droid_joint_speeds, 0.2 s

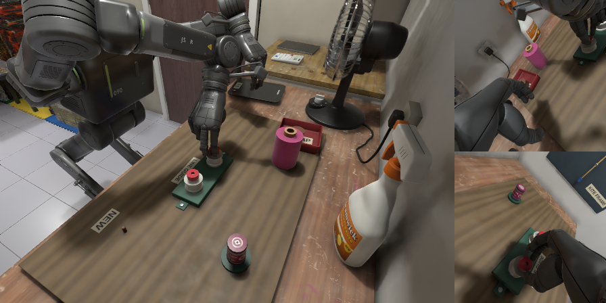R joints 135 10 -121 91 105 -100 145, 508 -111 82, 0 0 -100, 20 -98 0, 23, tips 8 28 123, 25 66 125, 6 67 125, -10 43 56, -22 42 51. L joints 108 51 -70 118 82 -83 42, 479 150 147, 0 0 -100, -90 43 0, 57, tips 15 -10 124, 24 -83 125, 6 -83 125, -10 -40 66, -21 -39 59. Torso joints 176. Base. Camera 742 -508 459, -34 68 -65, 89 46 2

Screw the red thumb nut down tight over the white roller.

[0.12, 0.02, 0.09, -0.08, 0.06, -0.16, -0.14, 0.57, 0.021, -0.047, 0.005, -0.005, 0.063, 0.001, 0.000, 0.045, -0.003, 0.002, 0.003, 0.016, -0.002, -0.005, 0.006, 0.00, 0.00, 0.00, -0.01, 0.00, 0.00, 0.00, 0.40, 0.000, 0.000, 0.000, 0.000, 0.000, 0.000, 0.000, 0.000, 0.000, 0.000, 0.000, 0.000, 0.000, 0.000, 0.000, 0.000, 0.000, 0.000, 0.00]
